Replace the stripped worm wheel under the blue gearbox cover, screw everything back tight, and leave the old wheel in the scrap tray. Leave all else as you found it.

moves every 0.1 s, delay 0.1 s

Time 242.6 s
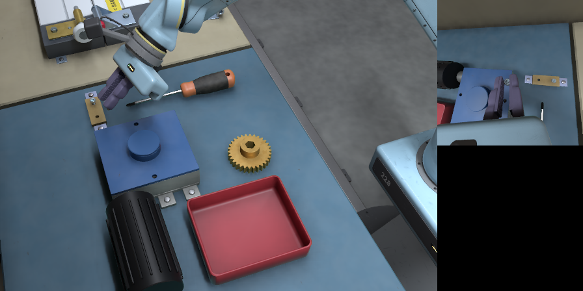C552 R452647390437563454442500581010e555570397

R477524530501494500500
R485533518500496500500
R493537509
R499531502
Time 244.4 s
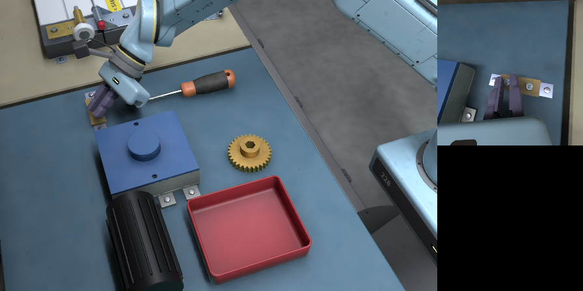C552 R443669401441563450435500576010e539591409

R500500500
hold
hold
hold
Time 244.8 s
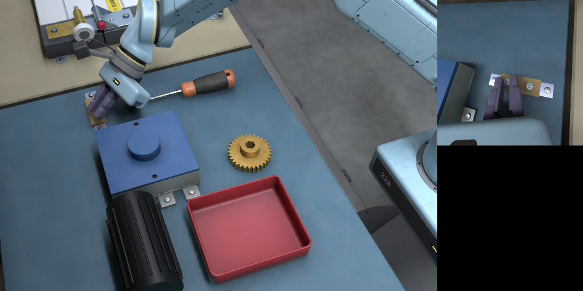C552 R443669401441563450435500576010e539591409

hold
hold
R500500500500500500510
R500500500500499500509
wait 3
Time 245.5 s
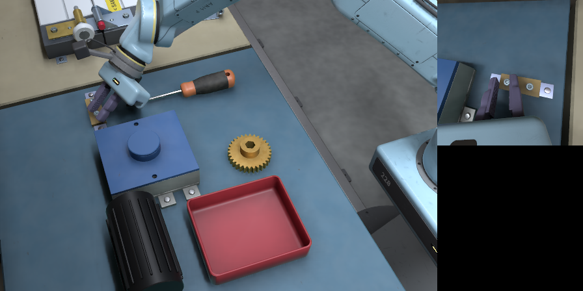C552 R443669401441563449435500576019e539591409

R499499501
R499495501
R500489501
R501480499501501500500
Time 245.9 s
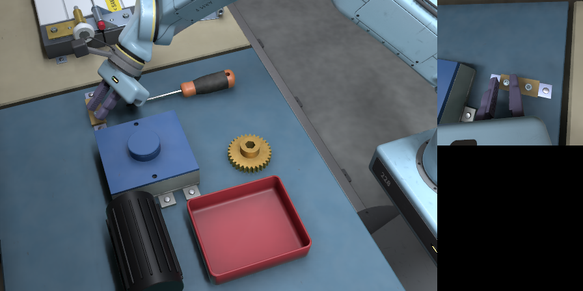C552 R443668402441563449435501576019e539591409

R504470498501503500500
R511466493501506499540
R521470486502512497540
R531480478503518495540
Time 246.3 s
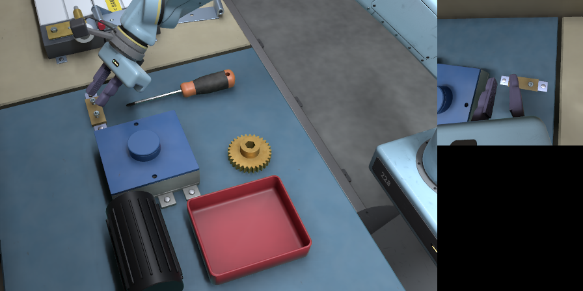C552 R446655400439564454440500580028e544582405

R540491471503523494500
R545498470503526493500
R544501471502525492500
R537501475501521493500
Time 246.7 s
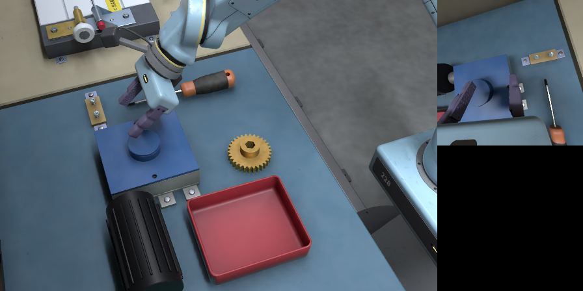C552 R464651388434572480471500596063e560565389

R525501482501515495500
R514500490501509498500
R506501496
hold
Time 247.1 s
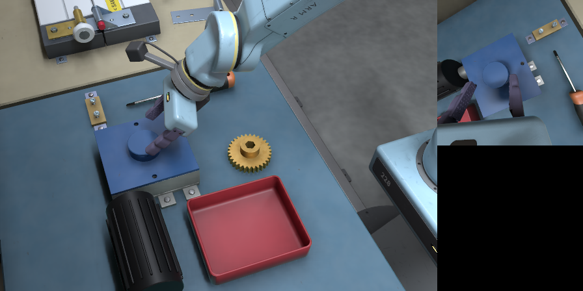C552 R474652382435576494491500600063e569560378

hold
hold
hold
R496504499499500499500
R492509499
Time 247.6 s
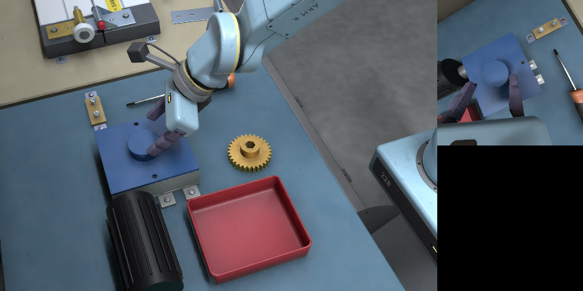C552 R474652381435576494491500600063e570560378

R490513499
R491514499
R493512498
R496510499
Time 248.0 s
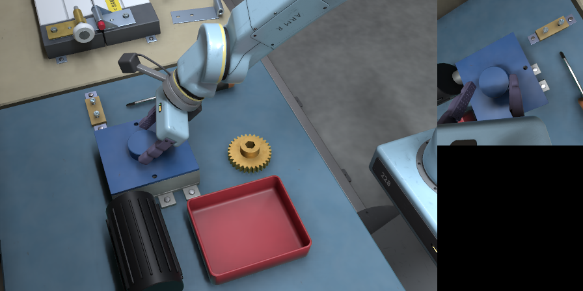C552 R470657381436577494491500600063e565563379

R498505499
R499502498500500500478
hold
hold
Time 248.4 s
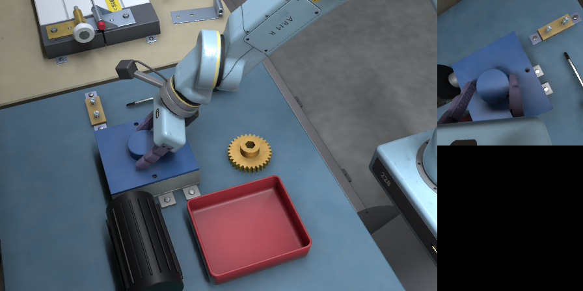C552 R469659380436577494491500600060e562564380

hold
hold
hold
hold
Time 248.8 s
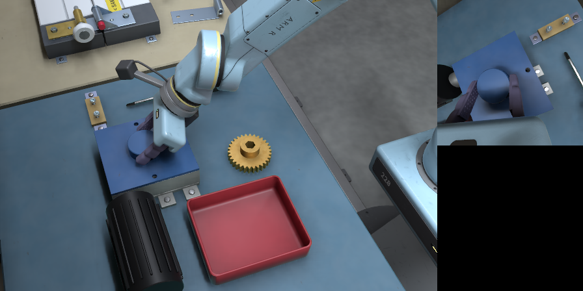C552 R469659380436577494491500600053e562564380

R501498500
R501496500
R500491500
R500485500
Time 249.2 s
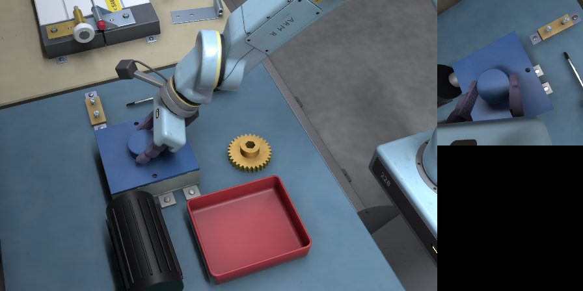C552 R470659380436577494491500600052e563564379

R498477499
R494472498
R483474494
R470479490
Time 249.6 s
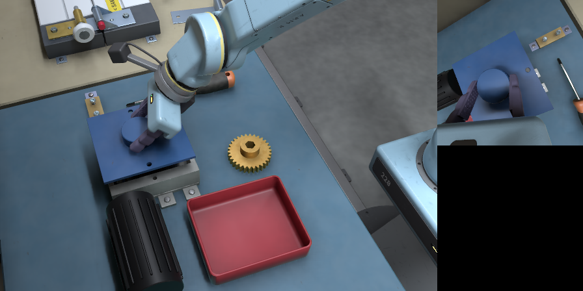C552 R467649379436577494491500600052e566563372

R456488485
R447495482
R445502481
R449507482
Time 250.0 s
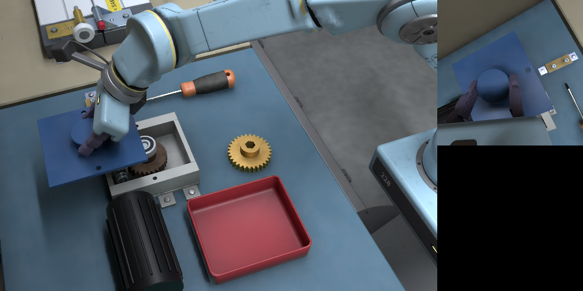C552 R447645372436577494491500600052e557573361

R460520486
R472533491
R486541496
R495543499
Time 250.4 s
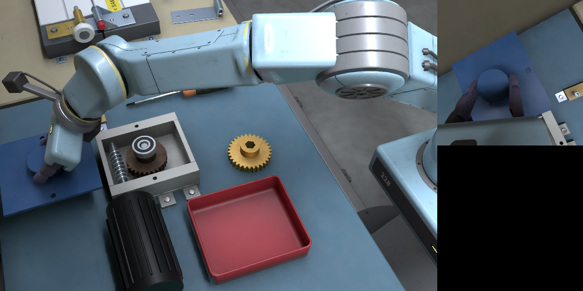C552 R432655366436577494491500600052e543590356

R500536500
R501524501
R501512501
R500506500
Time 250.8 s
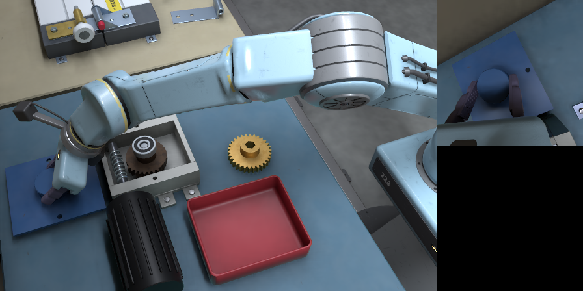C552 R432669366436576494491500600052e538595357

hold
hold
R500502500500500499510
hold
R500501500
